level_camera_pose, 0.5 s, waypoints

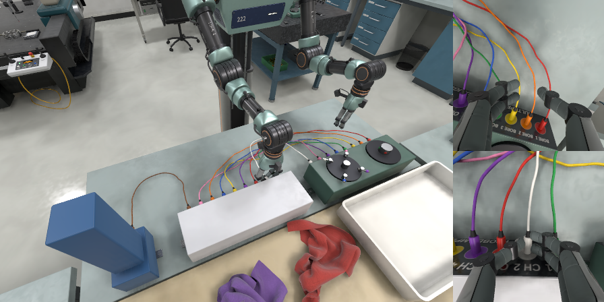R 135 661 424, 0 100 -1, 89 0 45, 6, tips 0 -13 145, 12 10 146, -12 10 146. L 491 612 673, 0 100 0, 75 0 67, 28, tips 0 23 145, 12 -22 147, -12 -22 146. Base. Camera 1571, -2 76 65, 100 3 0
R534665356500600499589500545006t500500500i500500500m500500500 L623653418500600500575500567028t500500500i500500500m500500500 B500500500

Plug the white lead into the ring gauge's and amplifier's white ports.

R535665352501600499589500545000t500526485i500480490m500481490
